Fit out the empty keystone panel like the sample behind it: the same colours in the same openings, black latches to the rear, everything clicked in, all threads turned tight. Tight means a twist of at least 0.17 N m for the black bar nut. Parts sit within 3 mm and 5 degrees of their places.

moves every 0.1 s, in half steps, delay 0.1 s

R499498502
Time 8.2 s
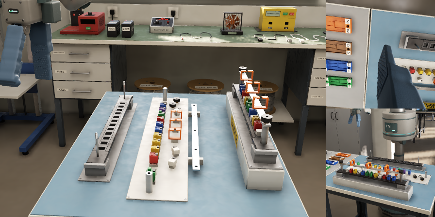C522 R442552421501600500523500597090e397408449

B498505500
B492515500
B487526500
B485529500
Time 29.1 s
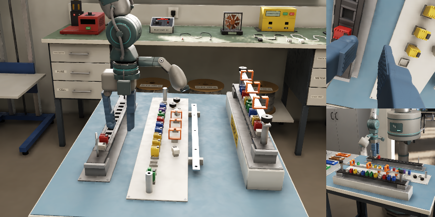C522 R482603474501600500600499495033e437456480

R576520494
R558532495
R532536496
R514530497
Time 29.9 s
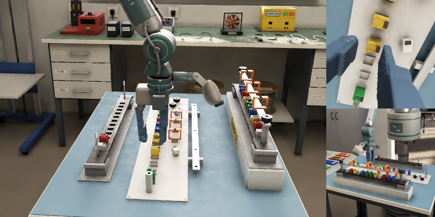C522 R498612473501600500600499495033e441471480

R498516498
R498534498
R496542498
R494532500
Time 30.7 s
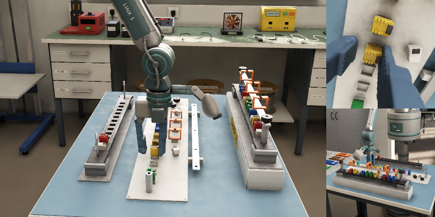C522 R498620473501600500600499495033e442478480

hold
R498498500500500500500
hold
hold
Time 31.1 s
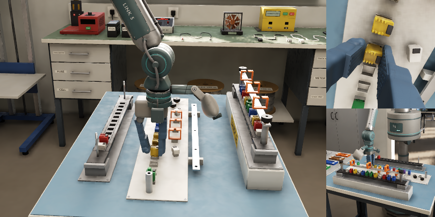C522 R498620473501600500600499494021e442478480

hold
hold
hold
R496476500
R492452500
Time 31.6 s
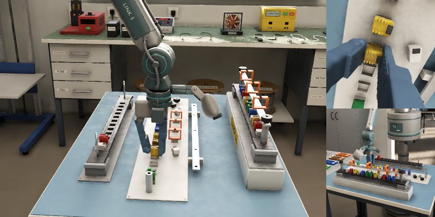C522 R497618473501600500600499494021e441477480

R478430505
R459426513
R435438520
R415460525
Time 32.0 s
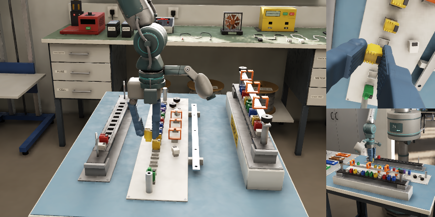C522 R487604476502600499600498494021e438460481

R406480530
R406492530
R413504526
R427510523
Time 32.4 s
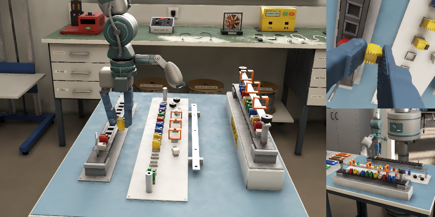C522 R471604481502600499600498494021e435450484

R449520515
R468522508
R484516503
hold
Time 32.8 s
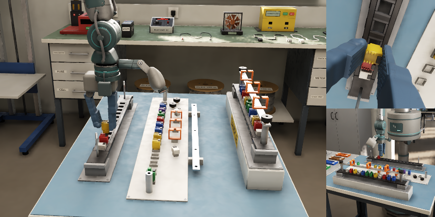C522 R463608483501600500600499494021e436452485

hold
hold
hold
R500510498
R500522498
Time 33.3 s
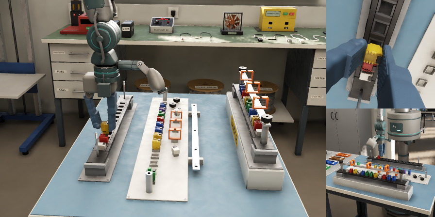C522 R463610483501600500600499494021e436453485

R498526498
R498524500
R498520500
R498518500
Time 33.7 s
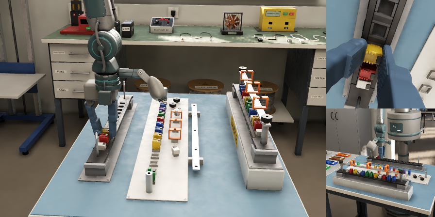C522 R463614483501600500600499494021e438458485

R498520500
R498524500
R498526500
R498524500
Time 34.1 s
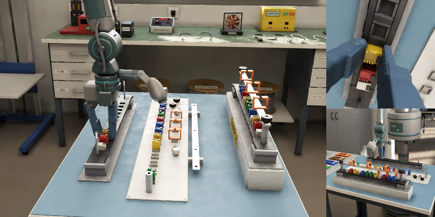C522 R463614483500600500600500494021e438458485

R498516500
R498506500
R498498500
R498494500
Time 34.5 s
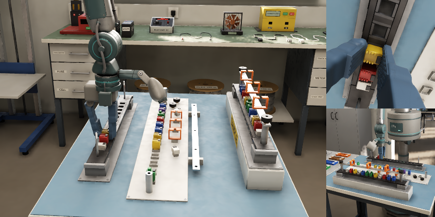C522 R463614483500600500600500494021e438458485

hold
hold
R498496500500500498512
hold
hold
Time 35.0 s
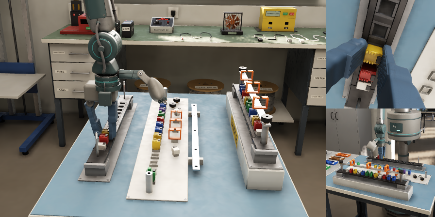C522 R463614483501600500600499494021e438458485

R498498500
hold
hold
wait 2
R508474498500492500500
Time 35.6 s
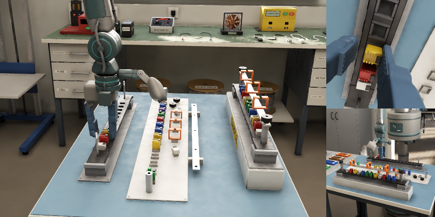C522 R463614483501600500600499494033e438457485

R520454497500480500500
R540448497500458500500
R558460495500436500503
R567472493500422500500
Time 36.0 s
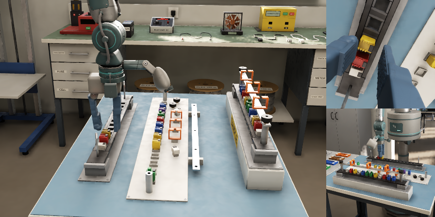C522 R472605483501600500597499524035e436452485

R567482494500416500500
R563490494500412500500
R560494494500410500500
R561496495501408498500
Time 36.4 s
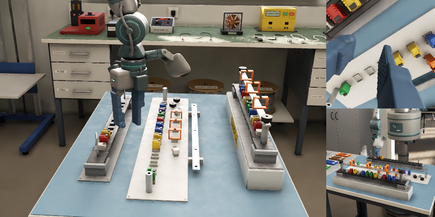C522 R484603482501600499570500572036e437456485

R562500494502408499500
R562506493502412499500
R564512494500416500500
R562526495500426500500
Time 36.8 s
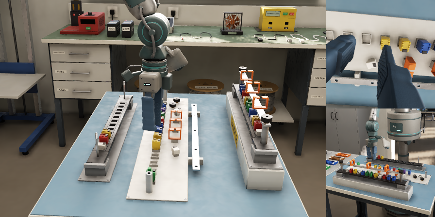C522 R500604480500600500503500600036e440465485

R554540496500442498500
R533544495500464498500
R515538497500482498500
R502522499
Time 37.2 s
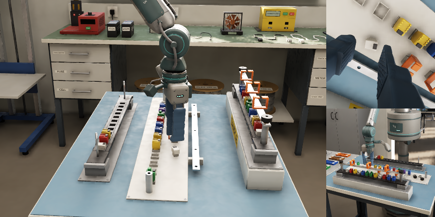C522 R508612480500600500473500596036e442479485

hold
hold
hold
hold
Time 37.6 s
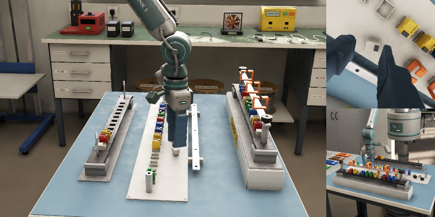C522 R508614480501600500472500596036e442480485

R499514498500498500500
R499530498
R497534497
R497526497
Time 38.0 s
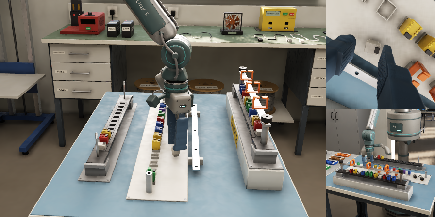C522 R508619479501600500471500596036e443485484

R497516497
R499508496
hold
hold
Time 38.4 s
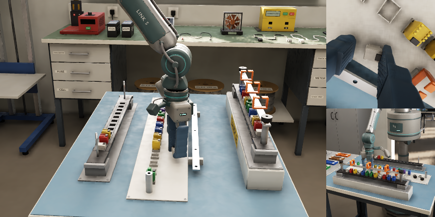C522 R509622479501600500472500596036e443488484

hold
R498496499500500500464
hold
hold
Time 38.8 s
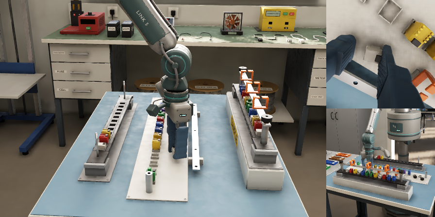C522 R509622479501600500471500596024e443488484

hold
hold
hold
R494474500500504500500
R489452503500514500500
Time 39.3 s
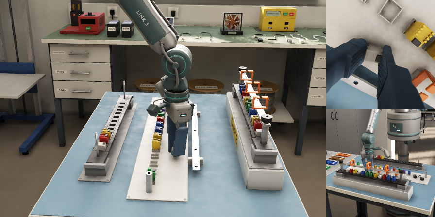C522 R508621479501600500473500596021e443486484

R480434505500532500500
R467432508500552500500
R456438511500566500500
R447452515500574500500
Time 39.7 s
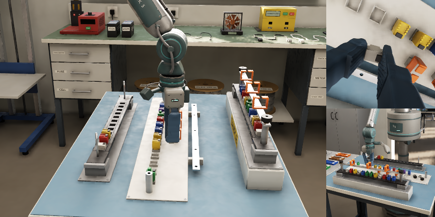C522 R504609480502600500500500600021e441469485

R443466516500578502500
R442476515500580502500
R442484516500580500500
R440490515500582500500
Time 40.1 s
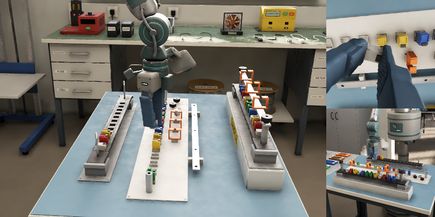C522 R492603483501600500555500583021e438458487

R438494518500582500500
R437496517500580500500
R434498518500576500500
R430504517499572502500
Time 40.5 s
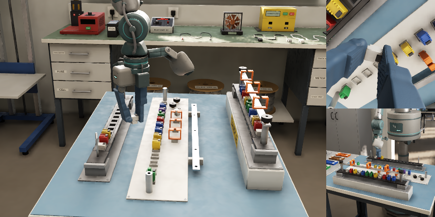C522 R479602487502600500593499538021e436451489

R431512518499560502500
R436518517500546500500
R453526512500526500500
R472528506500512500500
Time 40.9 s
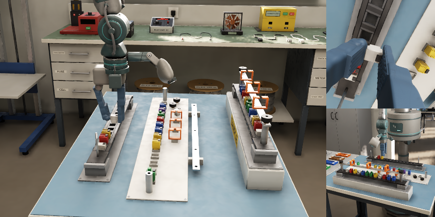C522 R466605490501600499600499498021e436451491

R488518502
R496504500500502500500
hold
hold
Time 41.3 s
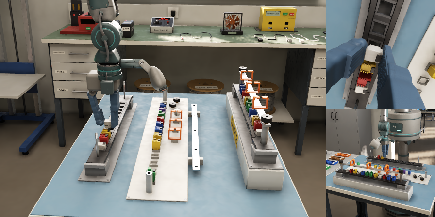C522 R464609491501600499600499494021e437453491

hold
hold
R498498498
hold
R498498498
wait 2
R498510498
R498524496
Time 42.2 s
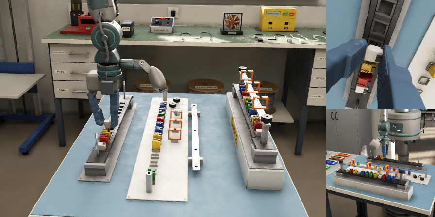C522 R464609491501600499600499495021e437454491

R498524496
R500512498
R498506500
hold
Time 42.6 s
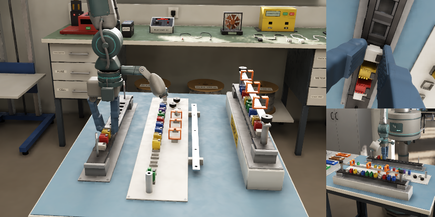C522 R464614490501600499600499495021e438458491

R498500500
hold
hold
R498498498
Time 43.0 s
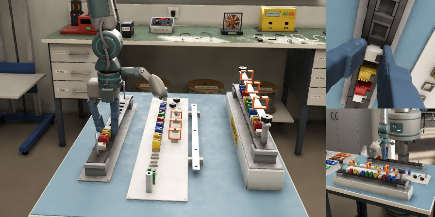C522 R464614491501600499600499495021e438458491

R498498498500500500512
hold
hold
hold
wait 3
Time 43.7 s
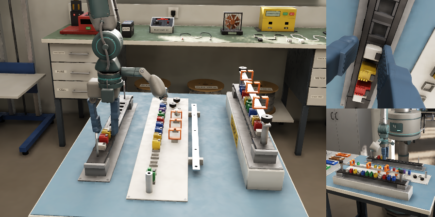C522 R464614490501600499600499494033e438458491

hold
hold
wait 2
R498484500
R500472500
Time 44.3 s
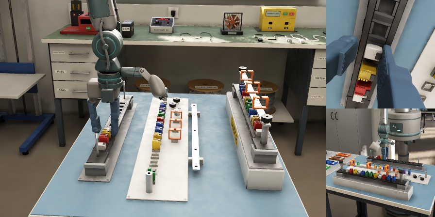C522 R464613490501600499600499495033e438457491

R496468500
R490476501
R476486501
R466498502
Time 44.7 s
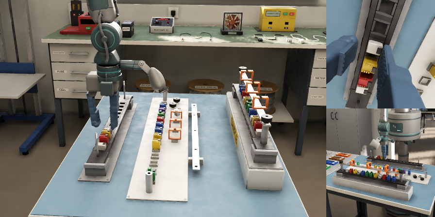C522 R463609491501600499600499495033e436452491

R474508501
R488514501
R496520500
R498520500
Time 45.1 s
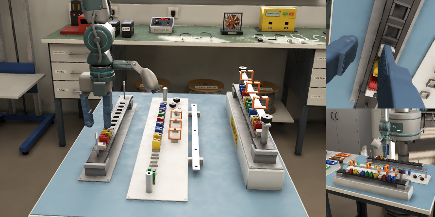C522 R459611491501600499600499495033e437454491

R500520500
R500524500
R500526500
R500522500
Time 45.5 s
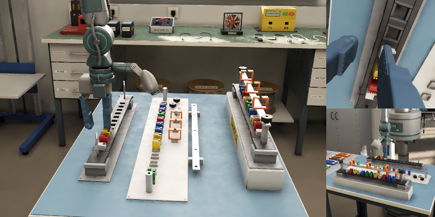C522 R458612491502600499600498495033e437455491

R500508500
R500492500
R500490500
hold
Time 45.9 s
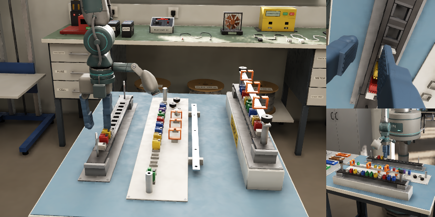C522 R459611491501600499600499494033e437454491

hold
hold
R496496498
hold
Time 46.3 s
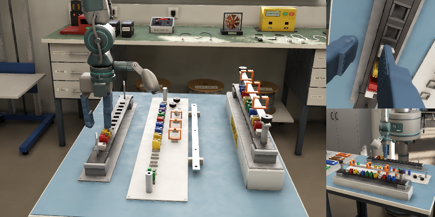C522 R459611491501600499600499495033e437453491

R504488500
R516472505
R539462512
R565464518
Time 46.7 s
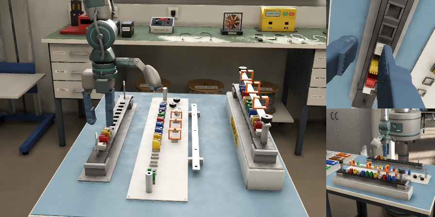C522 R463606492501600499600499494033e436450492

R585476523
R593486525
R595496525
R596502527
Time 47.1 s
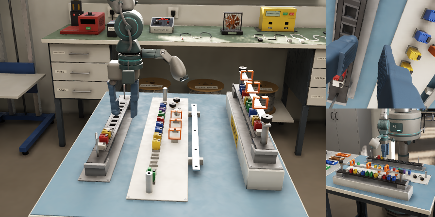C522 R482603498500600499600500494033e437454496

R585514526502500498500
R573526520
R551534511
R526536507
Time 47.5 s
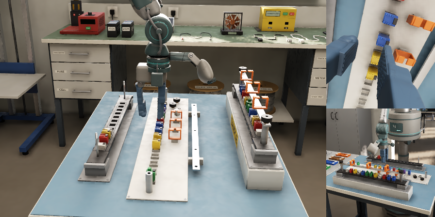C522 R499608502500600500600500494033e441467499

R508526502
hold
hold
R496498498
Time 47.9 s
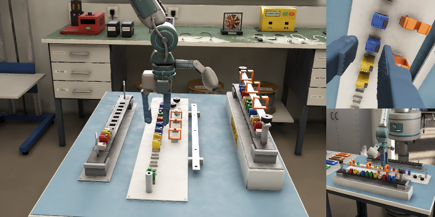C522 R500612503501600500600499494033e442471499

hold
hold
R498516500
R496534500500502500500
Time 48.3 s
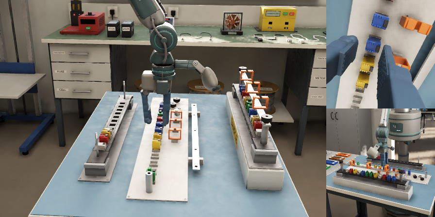C522 R500613503501600500600499494033e442472499

R494540498
R496532498
R494516498
hold
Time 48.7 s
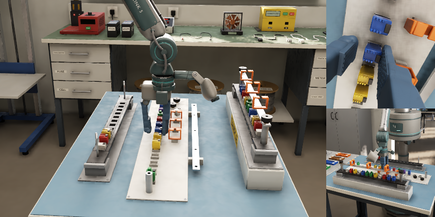C522 R499621503501600500600499494033e443479499

hold
R498498498500500500467
hold
hold
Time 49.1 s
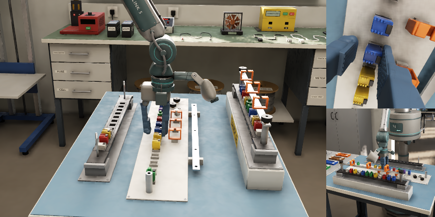C522 R499621503501600500600499494031e443479499

hold
hold
hold
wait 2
R496476500
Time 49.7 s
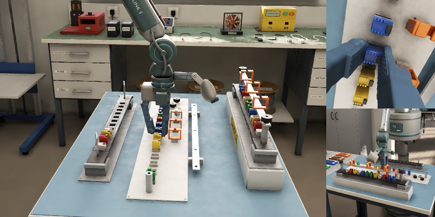C522 R499621503501600500600499494021e443479499

R492452499
R478430497
R457426493
R433438490
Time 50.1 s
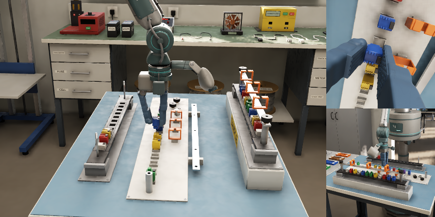C522 R495608502501600500600499494021e440465499

R413458488
R403480489
R403492489500498502500
R411504488
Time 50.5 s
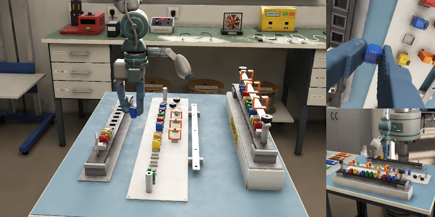C522 R476603500502600500600498494021e436452498

R423510489
R446518493
R468522496
R486516497
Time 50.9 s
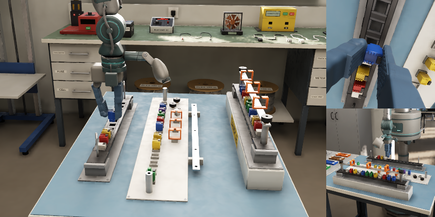C522 R464607499501600500600499494021e436452497

hold
hold
hold
R498510500
R498522500
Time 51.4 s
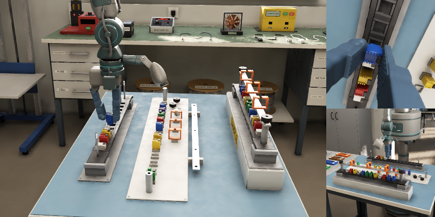C522 R464608498501600500600499494021e437453497

R498526498
R498522498
R498520498
R498520500500500498500
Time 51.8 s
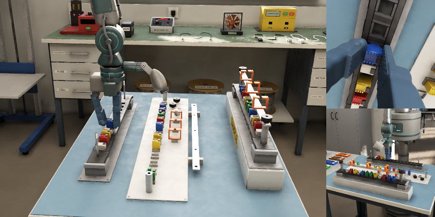C522 R464614498500600500600500494021e438458497

R498518500
R498522500
R498524500
R498522500
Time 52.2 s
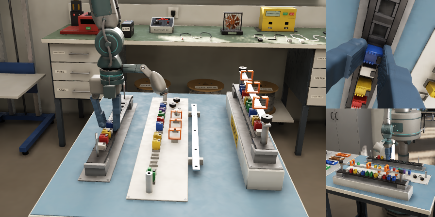C522 R464614498500600500600500494021e439459497

R498512500
R498502500
R498496500
R498492500
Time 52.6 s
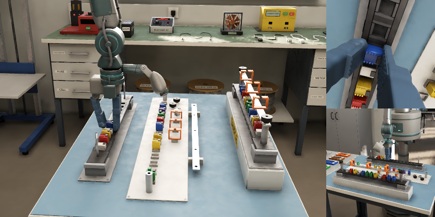C522 R464614498501600500600499494021e438458497

R498490500
hold
hold
R500494500500500500512
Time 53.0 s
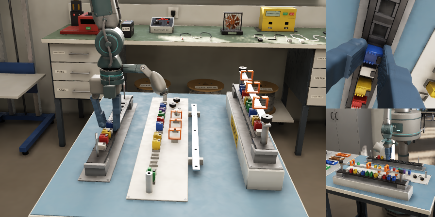C522 R464614498501600500600499494021e438458497

R500496500
R500498500500500498500
R498498500
R496498498
